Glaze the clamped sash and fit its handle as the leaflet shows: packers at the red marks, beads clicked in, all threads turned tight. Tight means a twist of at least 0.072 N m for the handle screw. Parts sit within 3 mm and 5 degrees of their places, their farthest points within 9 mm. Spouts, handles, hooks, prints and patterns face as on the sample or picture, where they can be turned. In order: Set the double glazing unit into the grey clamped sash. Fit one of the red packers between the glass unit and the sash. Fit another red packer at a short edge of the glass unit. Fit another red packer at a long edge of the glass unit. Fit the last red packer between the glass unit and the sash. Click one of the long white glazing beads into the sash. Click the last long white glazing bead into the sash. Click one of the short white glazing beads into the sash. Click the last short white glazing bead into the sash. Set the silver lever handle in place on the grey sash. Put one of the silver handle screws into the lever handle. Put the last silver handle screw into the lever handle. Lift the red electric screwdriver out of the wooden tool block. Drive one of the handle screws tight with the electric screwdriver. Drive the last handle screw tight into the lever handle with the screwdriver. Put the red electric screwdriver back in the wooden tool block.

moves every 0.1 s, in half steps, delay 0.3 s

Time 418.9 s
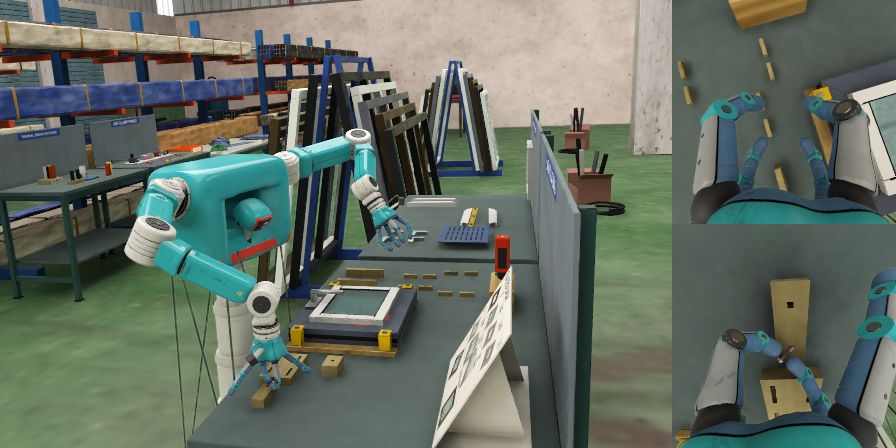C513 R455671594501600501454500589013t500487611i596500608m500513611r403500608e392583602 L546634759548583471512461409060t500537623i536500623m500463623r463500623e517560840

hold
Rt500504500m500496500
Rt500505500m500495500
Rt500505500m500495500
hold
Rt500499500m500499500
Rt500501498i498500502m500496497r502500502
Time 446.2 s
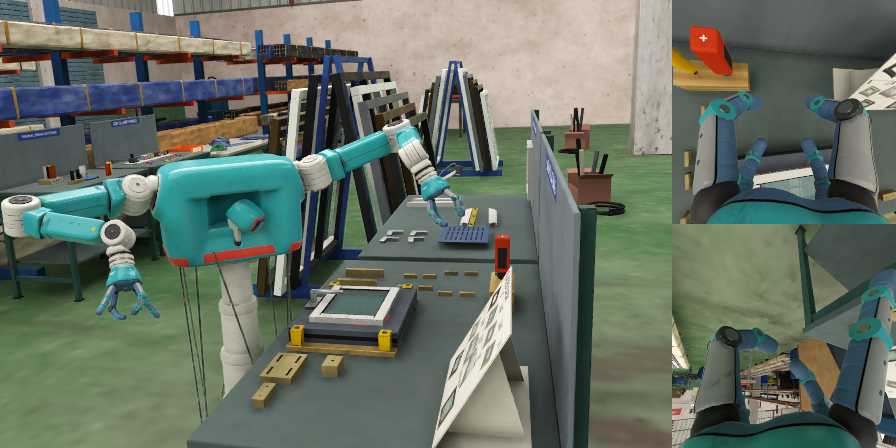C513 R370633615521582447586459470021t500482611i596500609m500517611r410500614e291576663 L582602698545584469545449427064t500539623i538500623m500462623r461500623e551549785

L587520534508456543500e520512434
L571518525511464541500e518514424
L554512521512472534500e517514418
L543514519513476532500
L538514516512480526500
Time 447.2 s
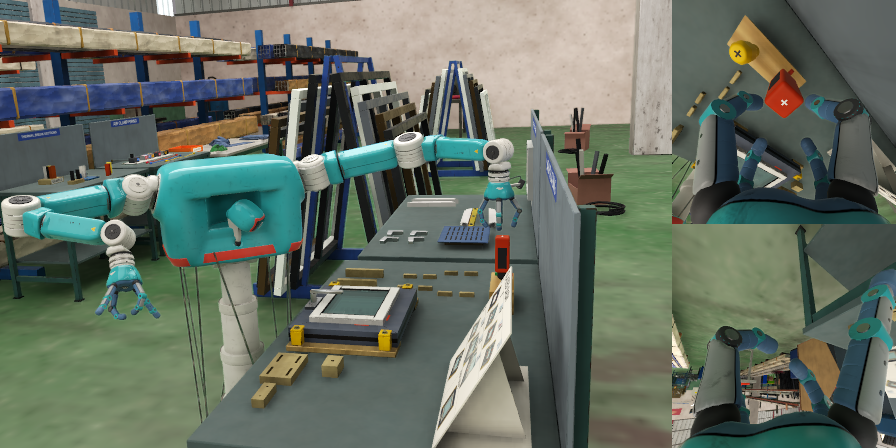C513 R370633615520582447586459470021t500482611i596500609m500517611r410500614e291576663 L617612713500600500596500474064t500539623i538500623m500462623r461500623e556557754

hold
L500498500
hold
hold
L500500502
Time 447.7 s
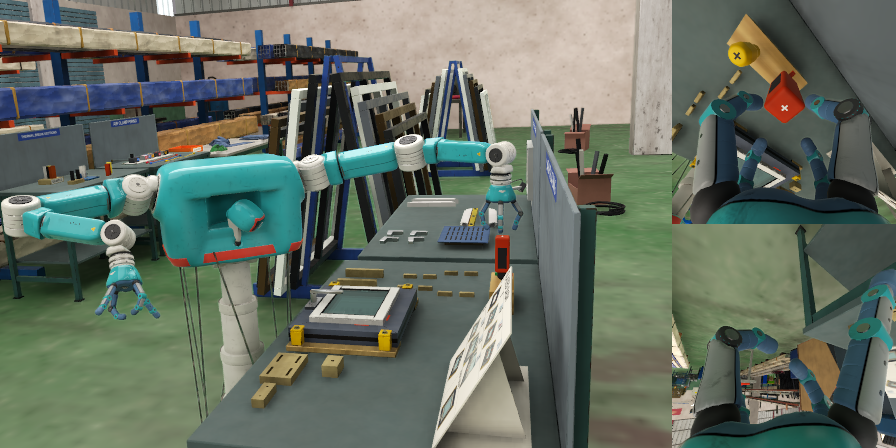C513 R370633615520582447586459469021t500482611i596500609m500517611r410500614e291576663 L618614714500600500597500475064t500539623i538500623m500462623r461500623e556559752

L500504502
L503508503
L505512503502500502500
L505522503
L505532503
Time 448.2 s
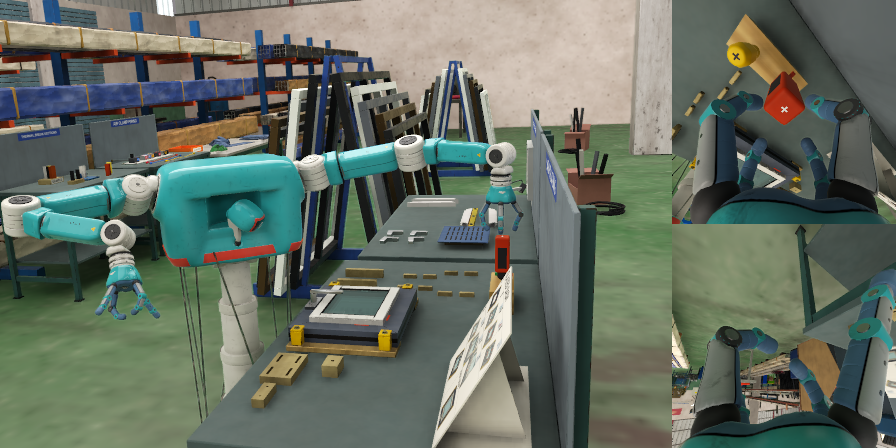C513 R370633615520582447586459469021t500482611i596500609m500517611r410500614e291576663 L618614714500600500597500475064t500539623i538500623m500462623r461500623e556560752

L503540503500502500500
L503546503
L500552502
L500554500
L500550500
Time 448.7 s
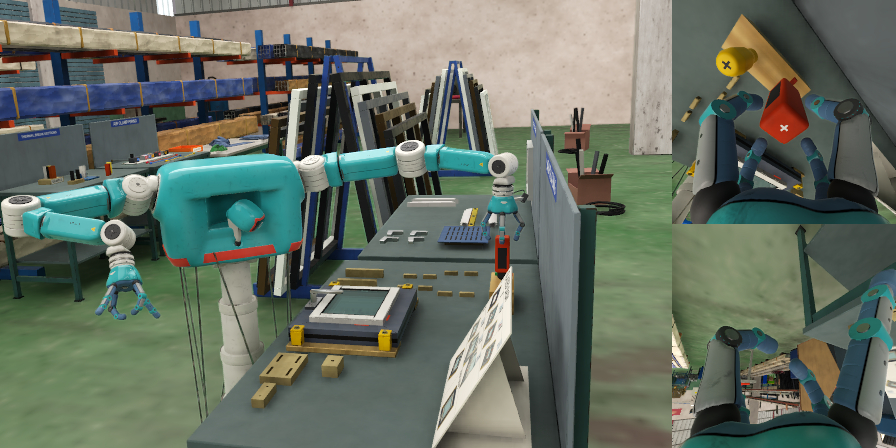C513 R370633615520582447586459469021t500482611i596500609m500517611r410500614e291576663 L619622715499600502597501474064t500539623i538500623m500462623r461500623e557564750

L500540502
L498530500
L498522500
L500514502
L500508502
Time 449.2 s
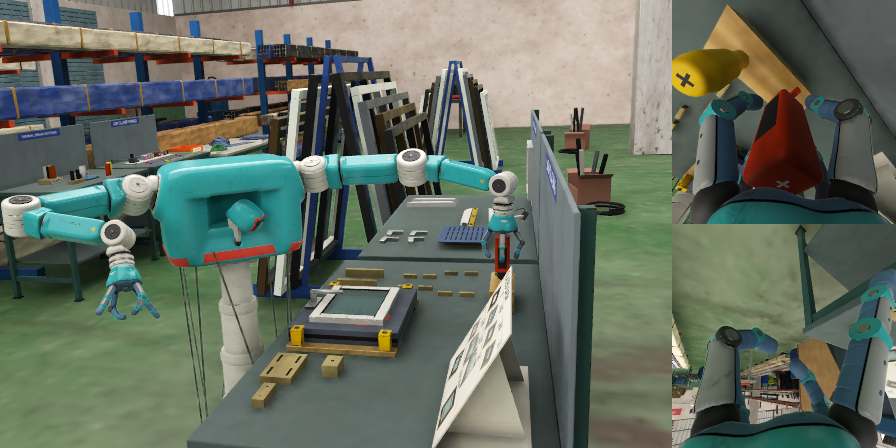C513 R370633615520582447586459469021t500482611i596500609m500517611r410500614e291576663 L619636715499600502596501474064t500539623i538500623m500462623r461500623e557571749

hold
hold
hold
Lt500495500i495500500m500505500r505500500
hold
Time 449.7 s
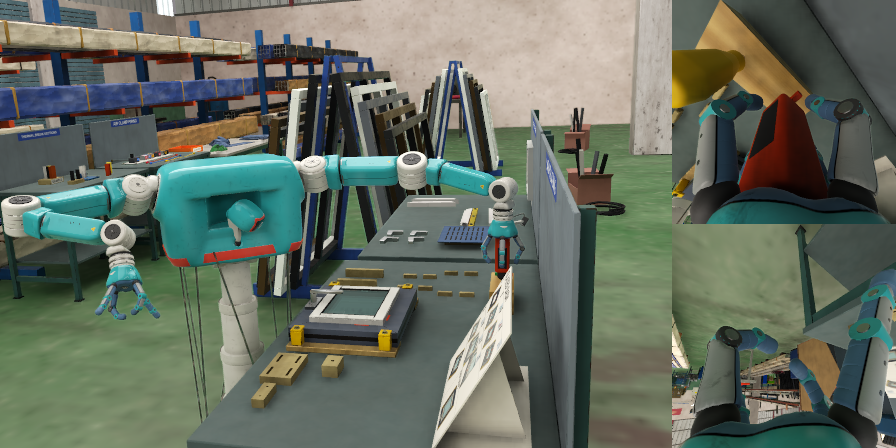C513 R370633615520582447586459469021t500482611i596500609m500517611r410500614e291576663 L619639715499600502596501474064t500539623i538500623m500462623r461500623e557573748

Lt500495500r505500500
Lt500495500i495500500m500505500r505500500
Lt500495500i495500500m500505500r505500500
Lt500495500i495500500m500505500r505500500
Lt500495500i495500500m500505500r505500500
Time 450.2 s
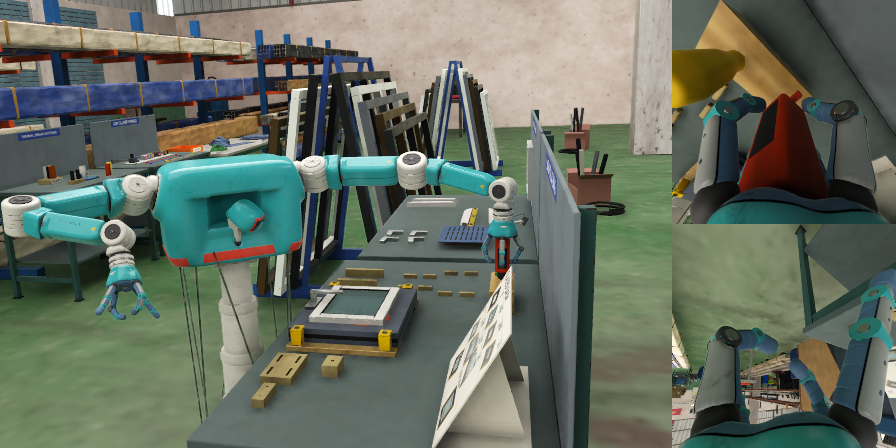C513 R370633615520582447586459469021t500482611i596500609m500517611r410500614e291576663 L619639715499600502596501474054t500534623i534500623m500466623r466500623e557573748

Lt500495500i495500500m500505500r505500500
Lt500495500i495500500m500505500r505500500
Lt500494500i495500500m500505500r505500500
Lt500499500i499500500m500501500r501500500
Lt500486494i481500492m500519492r519500492
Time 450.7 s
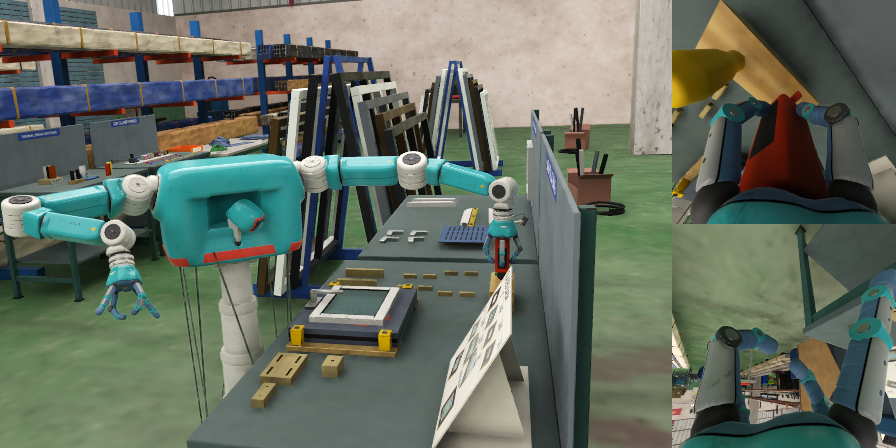C513 R370633615520582447586459469021t500482611i596500609m500517611r410500614e291576663 L619639715499600502596501474041t500526623i527500623m500473623r473500623e557573748

Lt500474485i465500478m500536478r535500478
Lt500466477i456500465m500544465r544500465
hold
Lt500468478i458500467r542500467
Lm500543467
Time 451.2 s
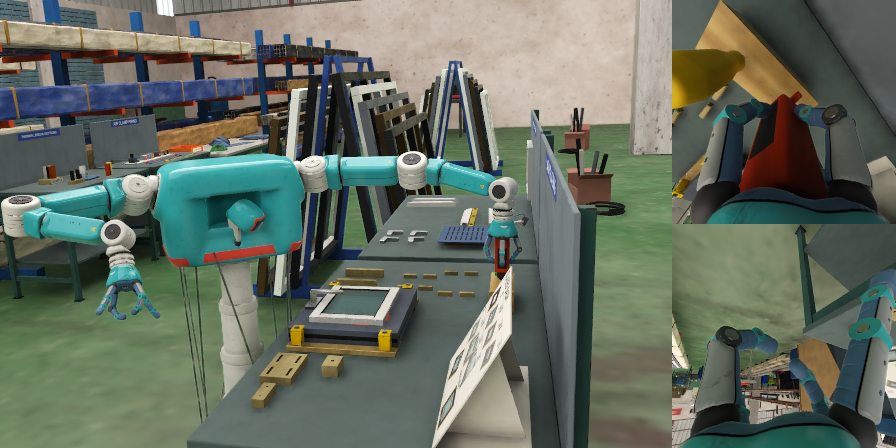C513 R370633615520582447586459469021t500482611i596500609m500517611r410500614e291576663 L619640715499600502596501474036t500524623i525500622m500475623r476500623e557573748

hold
hold
hold
hold
L498494500
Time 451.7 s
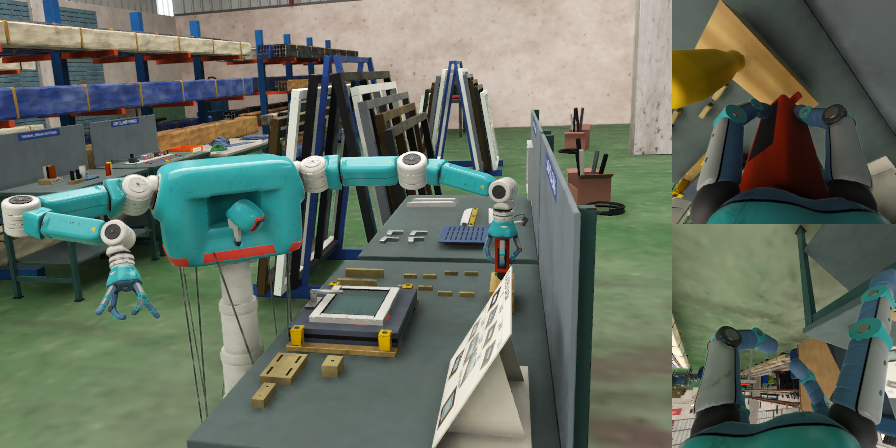C513 R370633615520582447586459469021t500482611i596500609m500517611r410500614e291576663 L619640715499600502596501474035t500523623i524500622m500475622r476500622e557573748

hold
hold
L500488502
L500480502
L498468502
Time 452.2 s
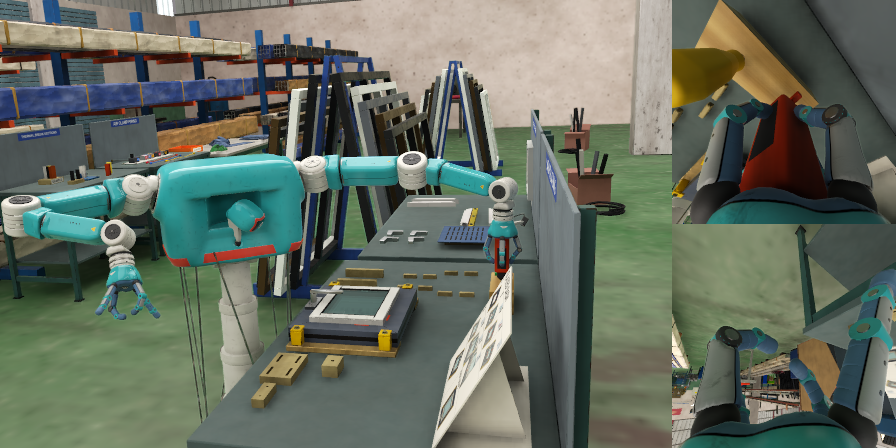C513 R370633615520582447586459469021t500482611i596500609m500517611r410500614e291576663 L619640715499600502596501474035t500523623i524500622m500475622r476500622e557573748

L498458502
L498444502
L498436500
L498428502
L497422503
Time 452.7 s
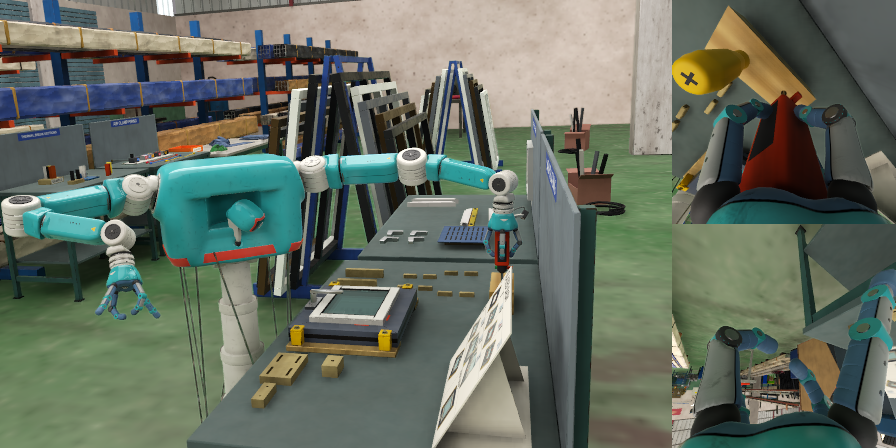C513 R370633615520582447586459469021t500482611i596500609m500517611r410500614e291576663 L619633715499600502596501474035t500523623i524500622m500475622r476500622e557570749

L488420501
L475424499
L450440497500498500500
L427460496500496500500
L404478492500496500500
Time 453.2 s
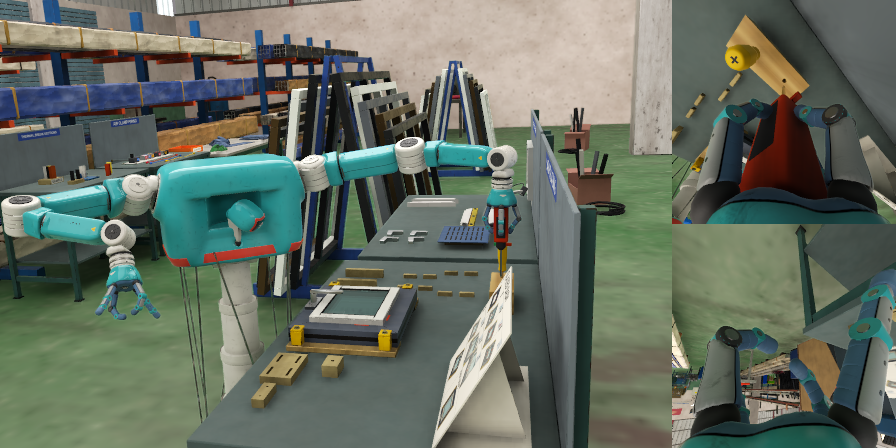C513 R370633615520582447586459469021t500482611i596500609m500517611r410500614e291576663 L618615714499600502596501474035t500523623i524500622m500475622r476500622e557561751

L389488488500496500500
L380494486500496500500
L376496486500496500500
L374496487498496500500
L372496485498496500500
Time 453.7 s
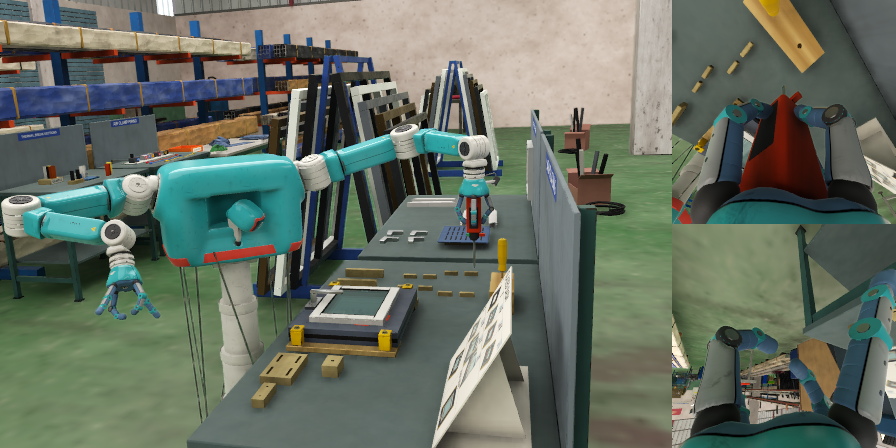C513 R370633615520582447586459469021t500482611i596500609m500517611r410500614e291576663 L598608712500600502597501477035t500523623i524500622m500475622r476500622e555552769

L372496485500496502500
L372496485500496502500
L374496485500496502500
L374498487500496500500e501490475
L376498486500496500500
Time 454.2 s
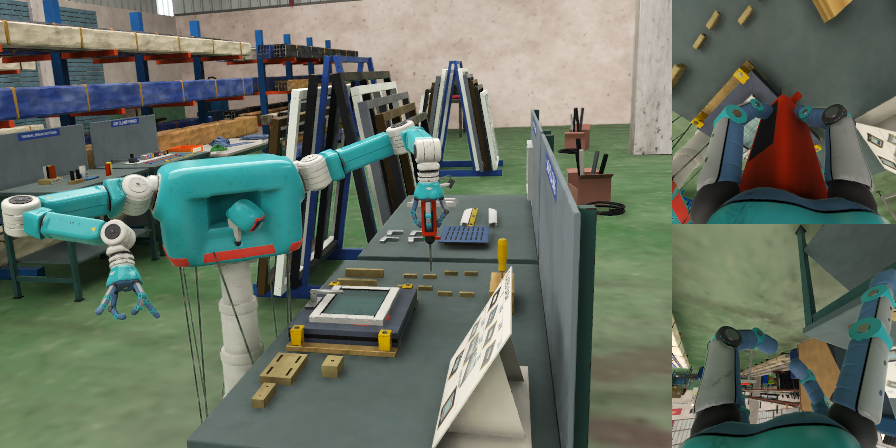C513 R370633615520582447586459469021t500482611i596500609m500517611r410500614e291576663 L561608707500600502598500481035t500523622i524500622m500475622r476500622e553550778

L374496485500496502500
L376496484500496502500
L377496482500494500500
L379496480e493486405
L378496476500496502500e483482393
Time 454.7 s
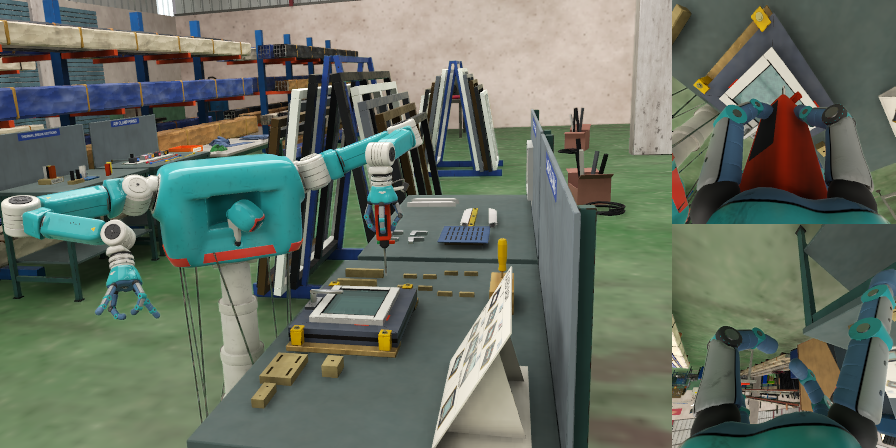C513 R370633615520582447586459469021t500482611i596500609m500517611r410500614e291577663 L528608703500600502599500485035t500523622i524500622m500475622r476500622e554548770

L378496476498494502500e471480388
L379496480
L389500490500496500500
L402508499500496500500i458499467m500543466r542499467
L428518506i458499467r542499467
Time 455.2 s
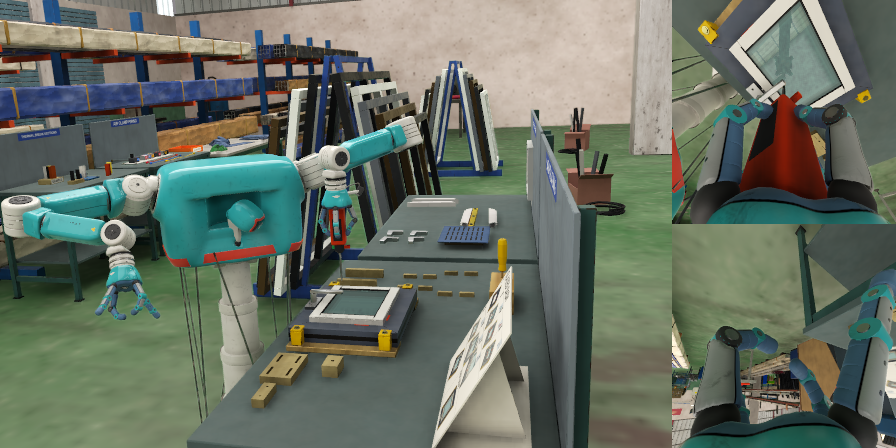C513 R370633615520582447586459469021t500482611i596500609m500517611r410500614e291577663 L495608696500600502599500489035t500523622i524500622m500475622r476500622e551544744

L455528508500498502500i458499467r542499467
L479534507500498502500i458499467r542499467
L493536504i458499467r542499467
L498526500i458499467r542499467
L500514500i458499467r542499467
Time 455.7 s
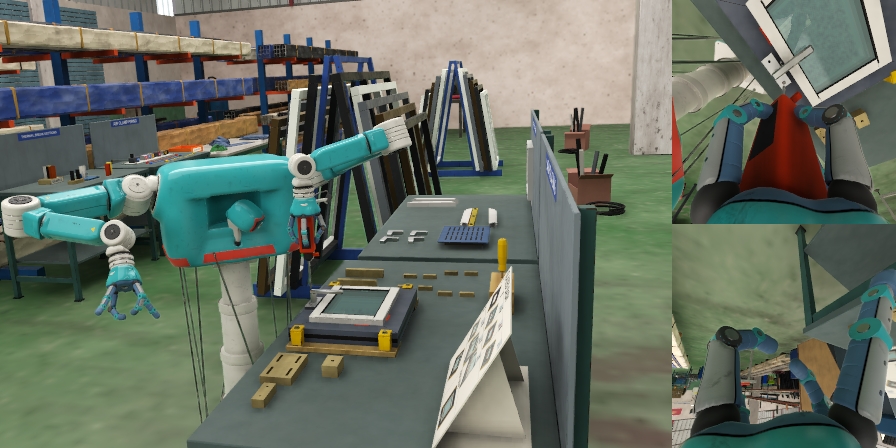C513 R370633615520582447586459469021t500482611i596500609m500517611r410500614e291576663 L475613696500600502600500491035t500523622i524500622m500475622r476500622e540543722

L500504502i458499467r542499467
L500500502i458499467r542499467
Li458498467r542498467
Li458498467m501543466r542498467
Li458498467m501543466r542498467
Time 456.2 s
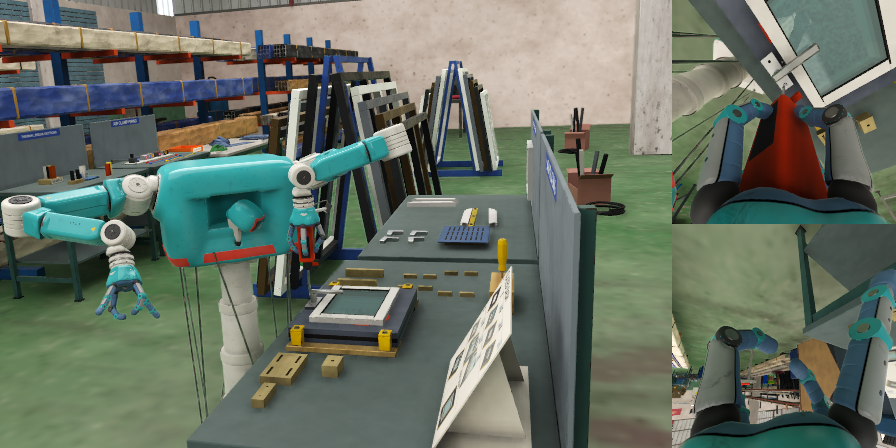C513 R370633615520582447586459469021t500482611i596500609m500517611r410500614e291576663 L475619696500600502600500491035t500523622i524500622m500475622r476500622e540547719

Li458498467m501543466r542498467
Li458498467m501543466r542498467
L500500498i458498467m501543466r542498467
L501508494i458498467m501543466r542498467
L501510494i458498467m501543466r542498467
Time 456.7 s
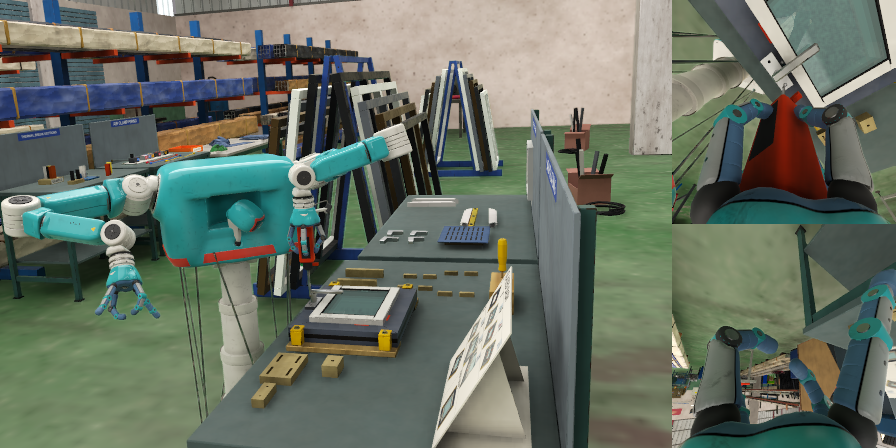C513 R370633615520582447586459469021t500482611i596500609m500517611r410500614e291576663 L475619696500600502600500491035t500523622i524500622m500475622r476500622e540547719

L500506498i458498467m501543466r542498467
L498502502i458498467m501543466r542498467
L498502502498500500500i458498467m501543466r542498467
L500502502i458498467m501543466r542498467
L500502502i458498467m501543466r542498467
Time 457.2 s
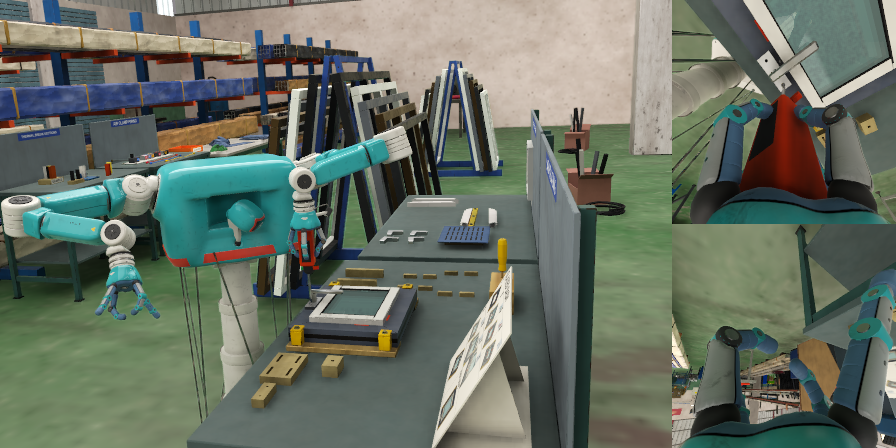C513 R370633615520582447586459469021t500482611i596500609m500517611r410500614e291576663 L475622694500600502600500491035t500523622i524500622m500475622r476500622e540549718

L498502502i458498467m501543466r542498467
L498504500i458498468m501543466r542498467
L500506500i458498468m501543466r542498467
L500508502t500469479i458498468m501543466r542498467
L500510502i458498468m501543466r542498467
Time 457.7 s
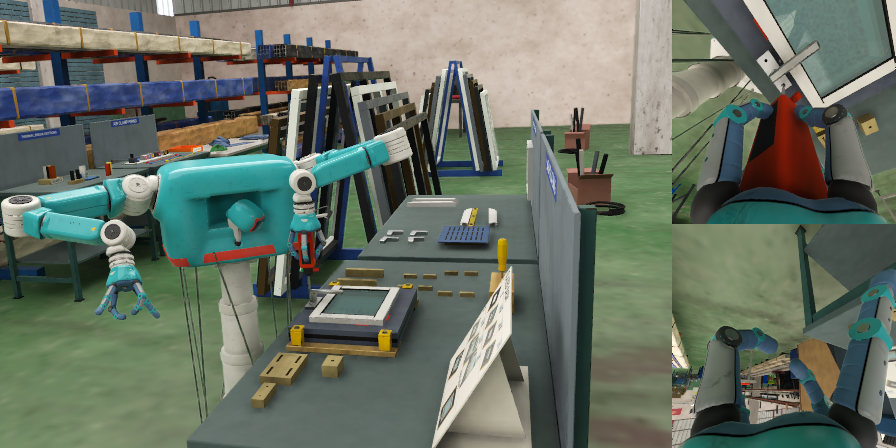C513 R370633615520582447586459469021t500482611i596500609m500517611r410500614e291576663 L475623695500600501600500491035t500523622i524500622m500475622r476500622e540550717

Li458498468m501543466r542498467
Li458498468r542498467
Li458498468r542498467
Li458498468m501543466r542498467
L500508502i458498468m501543466r542498467
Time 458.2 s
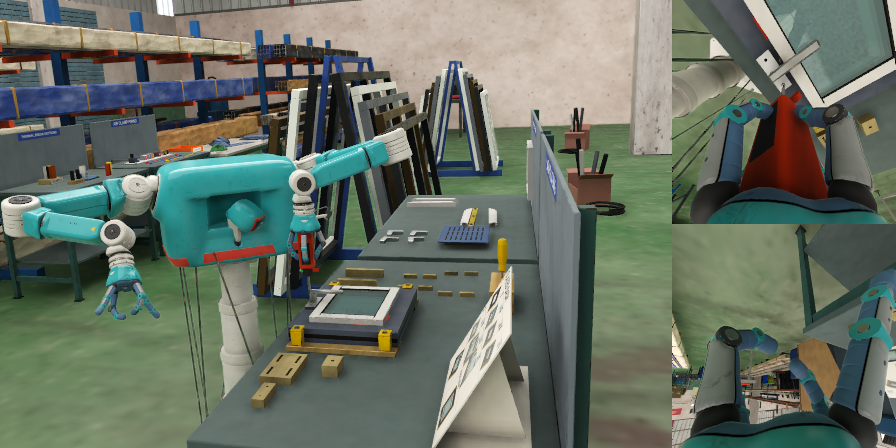C513 R370633615520582447586459469021t500482611i596500609m500517611r410500614e291576663 L475624694500600501600500492035t500523622i524500622m500475622r476500622e540550717

Li458498468m501543466r542498467
L500510502i458498468m501543466r542498467
Li458498468m501543466r542498467
Li458498468m501543466r542498467
Li458498468m501543466r542498467
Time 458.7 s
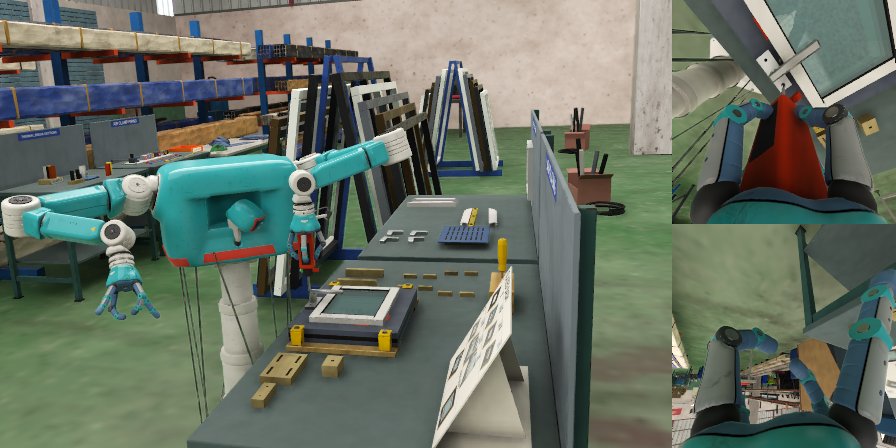C513 R370633615520582447586459469021t500482611i596500609m500517611r410500614e291577663 L475624694500600501600500492035t500523622i524500622m500475622r476500622e540550717

Li458498468m501543466r542498467
Li458498468m501543466r542498467
Li458498468m501543466r542498467
L502510502i458498468m501543466r542498467
Li458498468m501543466r542498467
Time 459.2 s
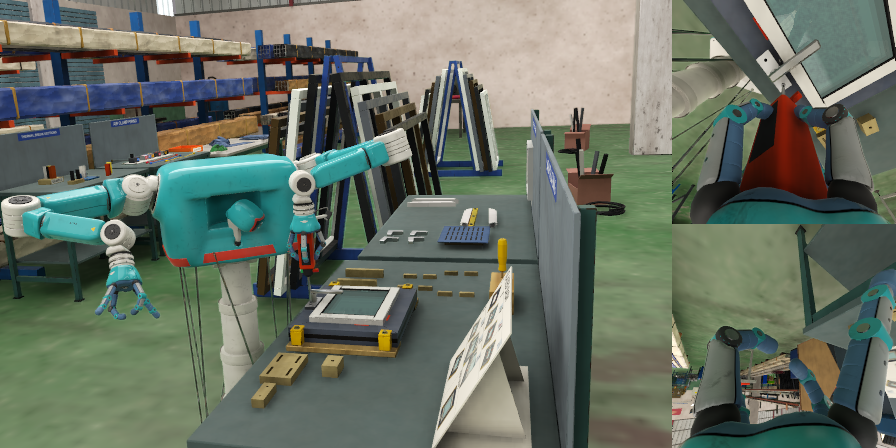C513 R370633615520582447586459469021t500482611i596500609m500517611r410500614e291577663 L475624694500600501600500492035t500523622i524500622m500475622r476500622e540550717

Li458498468m501543466r542498467
Li458498468m501543466r542498467
Li458498468m501543466r542498467
Li458498468m501543466r542498467
L500508502i458498468m501543466r542498467
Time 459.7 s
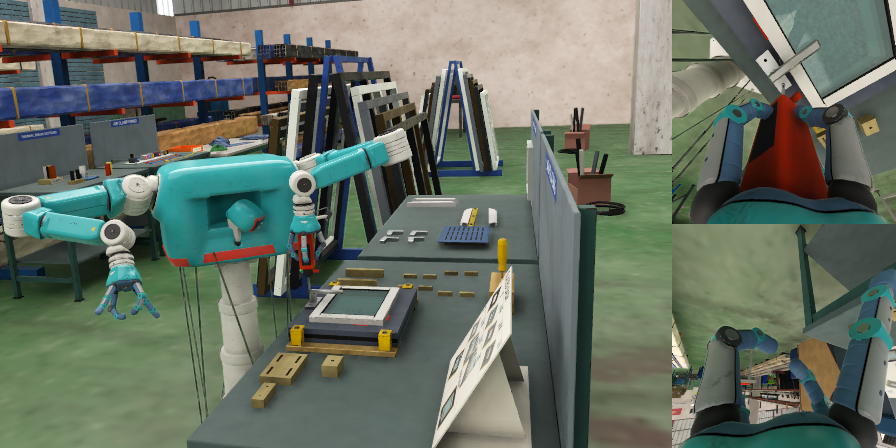C513 R370633615520582447586459469021t500482611i596500609m500517611r410500614e291576663 L475624694500600501600500492035t500523622i524500622m500475622r476500622e540550717

Li458498468m501543466r542498467
L500508502i458498468m501543466r542498467
Li458498468m501543466r542498467
L500508502i458498468m501543466r542498467
Li458498468m501543466r542498467
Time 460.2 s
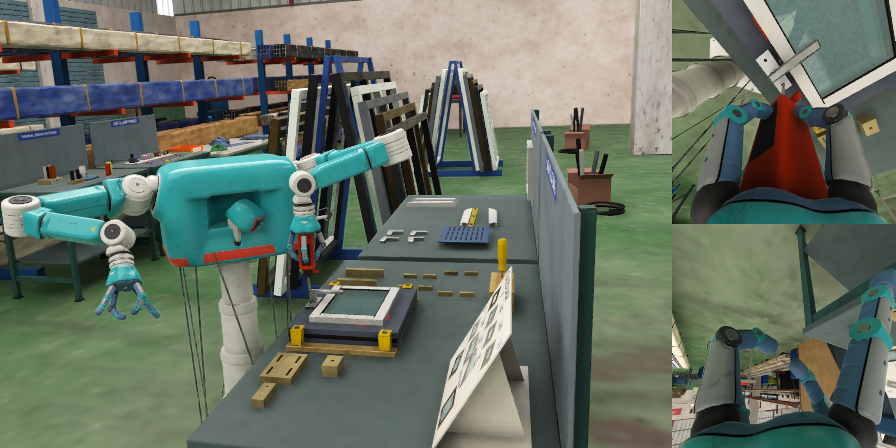C513 R370633615520582447586459469021t500482611i596500609m500517611r410500614e291576663 L475625694500600501600500492035t500523622i524500622m500475622r476500622e540551717

Li458498468m501543466r542498467
Li458497468m501543466r542498467
Li458497468m501543466r542498467
Li458497469m501543466r542497468
Li458497469m501543466r542497468
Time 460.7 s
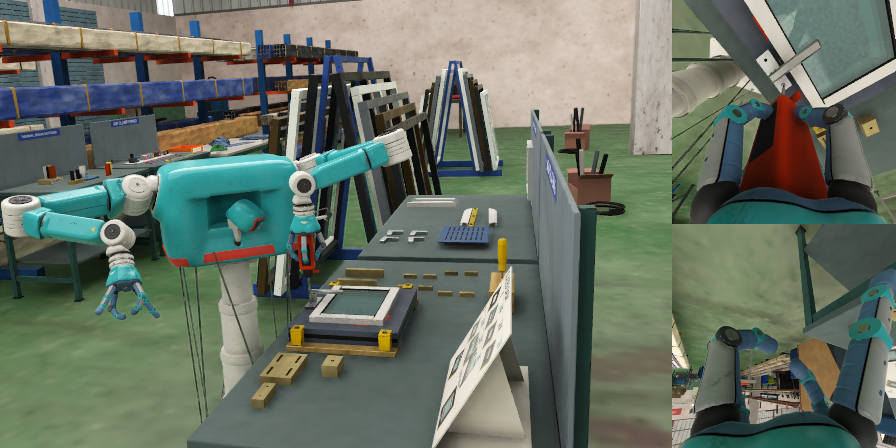C513 R370633615520582447586459469021t500482611i596500609m500517611r410500614e291576663 L475625694500600501600500492035t500523622i524500622m500475622r476500622e540551717

Lt500469480i458497469m501543466r541497468
Li458497469m501543466r541497468
L502504500i458497469m501543466r542497468
L502500500i458497469m501543466r542497468
L502490500i458497468m501543465r542497467
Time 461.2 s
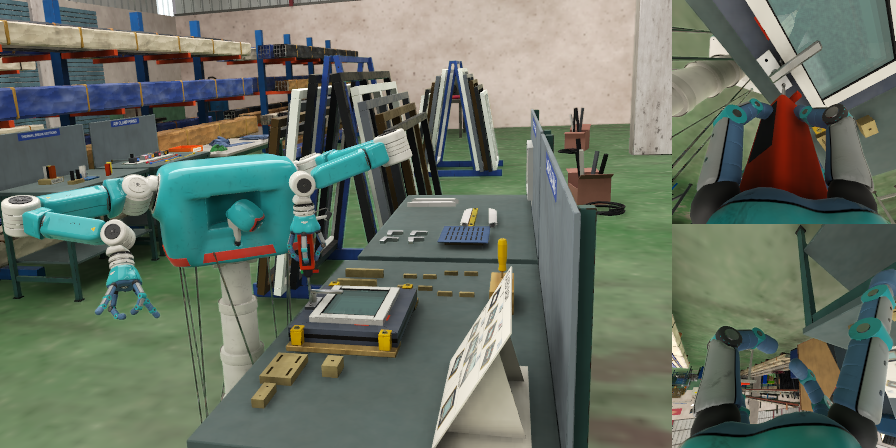C513 R370633615520582447586459470021t500482611i596500609m500517611r410500614e291576663 L475625695500600501600500493035t500523622i524500622m500475622r476500622e540551717

L500480502i458497468m501543465r542497467
L500462502i458497468m501543465r542497467e496472511
L498442502t500468478i458500467m500542467
L498438502
L498438502
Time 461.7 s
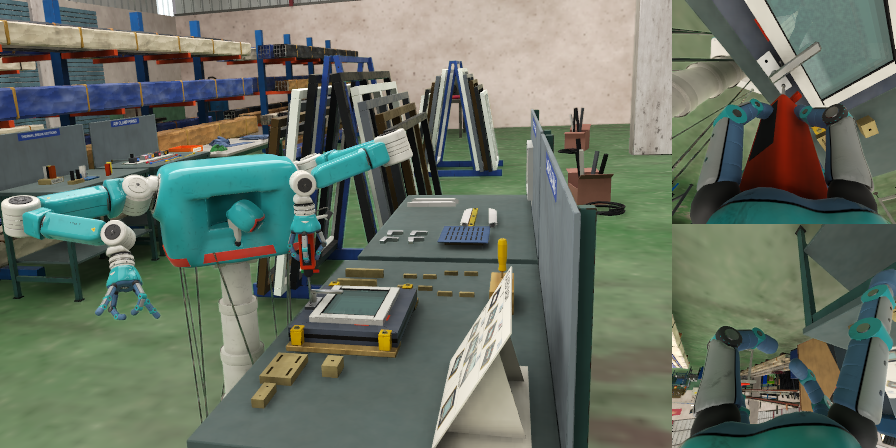C513 R370633615520582447586459469021t500482611i596500609m500517611r410500614e291577663 L475623694500600502600501493035t500523622i524500622m500475622r476500622e540550717

L500450502
L498464500
L498480500
L500488502
L500494502
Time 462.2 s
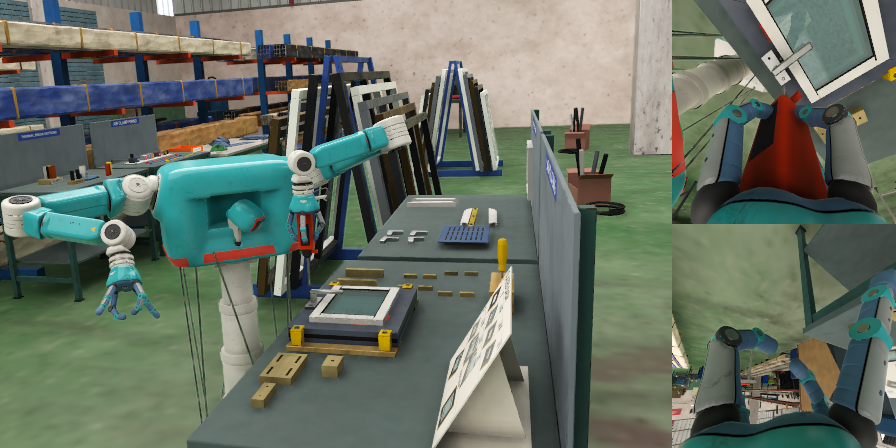C513 R370633615520582447586459469021t500482611i596500609m500517611r410500614e291576663 L475609695499600501600501491035t500523622i524500622m500475622r476500622e540542722

hold
hold
hold
hold
L500498502
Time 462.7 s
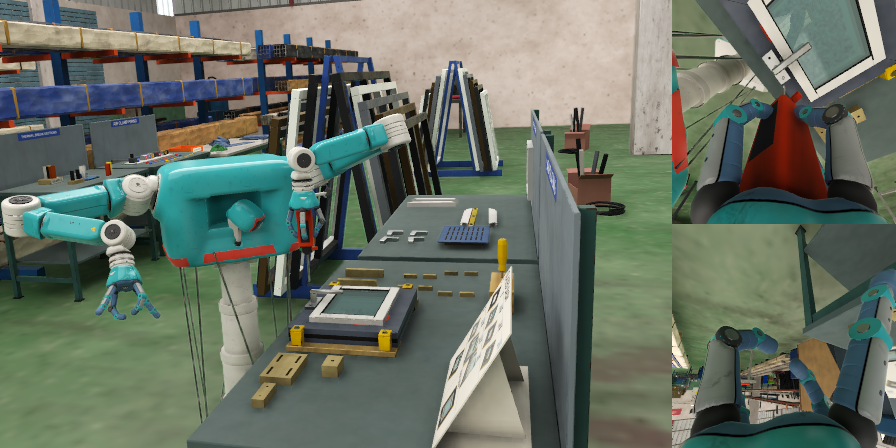C513 R370633615520582447586459469021t500482611i596500609m500517611r410500614e291576663 L475607694499600501600501491035t500523622i524500622m500475622r476500622e540540723

hold
hold
hold
B500500502
B499500508
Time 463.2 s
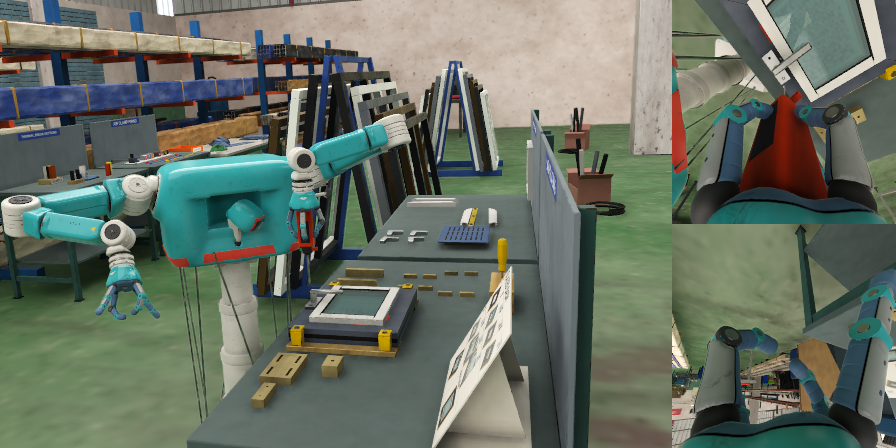C513 R370633615520582447586459469021t500482611i596500609m500517611r410500614e291576663 L475608694499600501600501491035t500523622i524500622m500475622r476500622e540541723

B497500519
L499496504 B495500532
R501496504 B493501543
B492502551
B491503561
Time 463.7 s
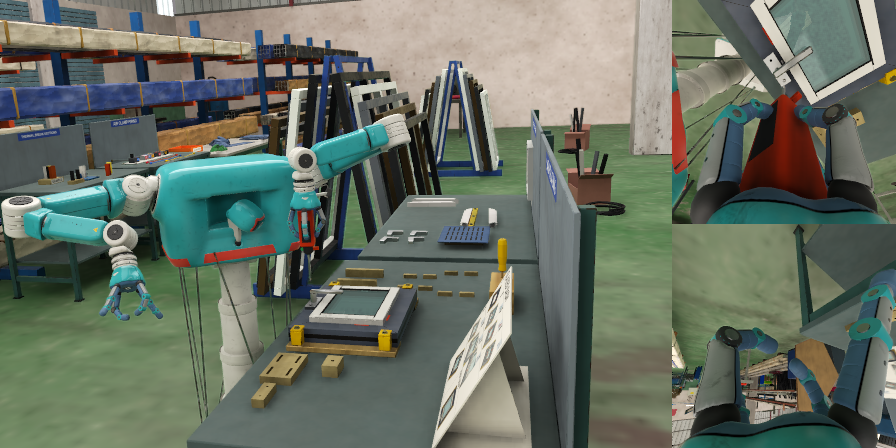C513 R374633614522582448587459472021t500482611i596500609m500517611r410500614e292576661 L476608697499600501600501495035t500523622i524500622m500475622r476500622e540541726

R502498500 L502498500 B489504571
L500496502500498500500 B488506579
R500498502 B488508586
R502498500 L500496500 B488509593
B487510597
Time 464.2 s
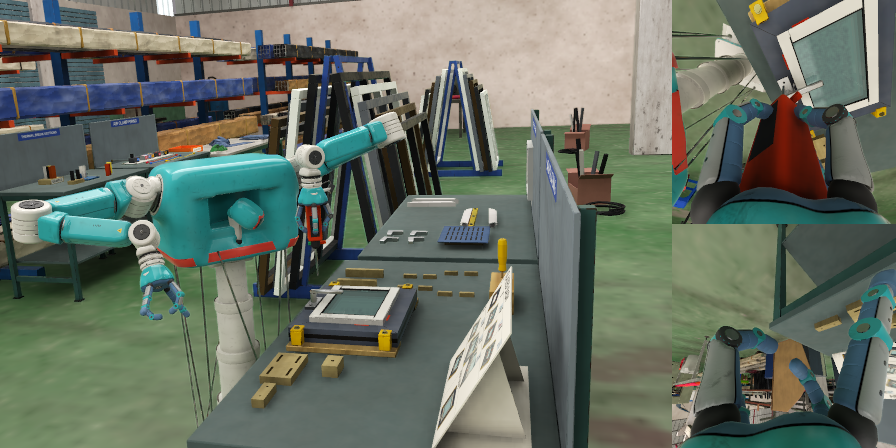C513 R396633613532582453591459489021t500482611i596500609m500517611r410500614e306577644 L481608714499600501599501514035t500523622i524500622m500475622r476500622e538541752

B487512597
B487515594
L500496500 B487517590
B488519587
B489520581
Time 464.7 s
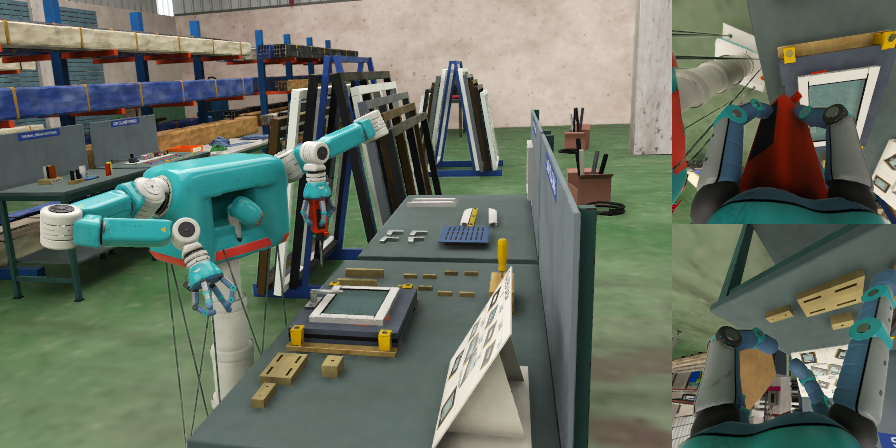C513 R428632618543582463590459514021t500482611i596500609m500517611r410500614e333577623 L483608738499600501591501541035t500523622i524500622m500475622r476500622e528541790

B490523567
B491525555
R498498499 B492526543
R498498499 B494528528
hold
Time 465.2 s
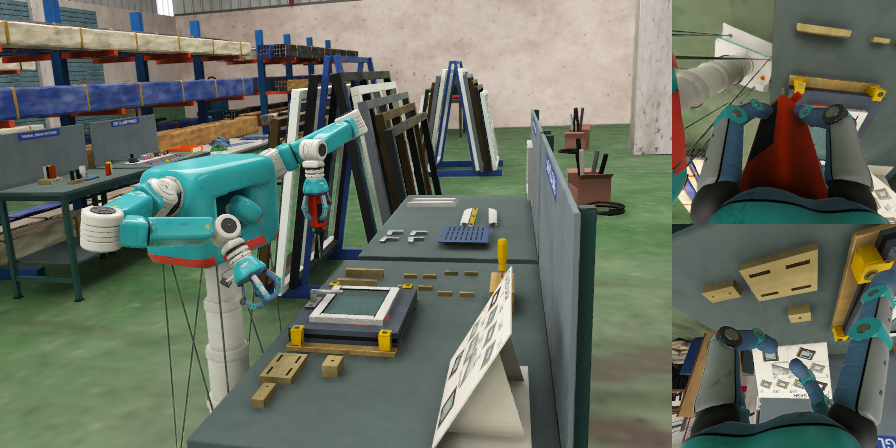C513 R455632628550582474585459534021t500482611i596500609m500517611r410500614e362577611 L480608757499600500580501560035t500523622i524500622m500475622r476500622e512541819

R498498499 L500496500500502500500
L499496497
hold
hold
hold
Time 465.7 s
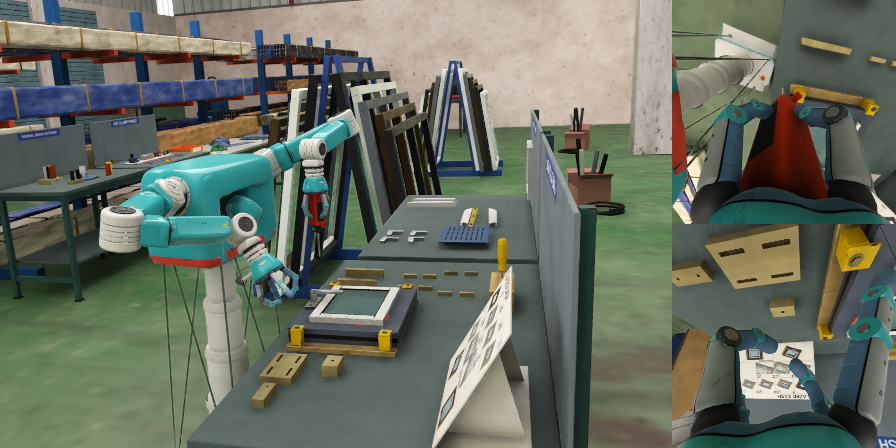C513 R464633632552582477582459540021t500482611i596500609m500517611r410500614e374577608 L480608762499600500576501565035t500523622i524500622m500475622r476500622e505541828

hold
hold
hold
hold
B500500500 E497500
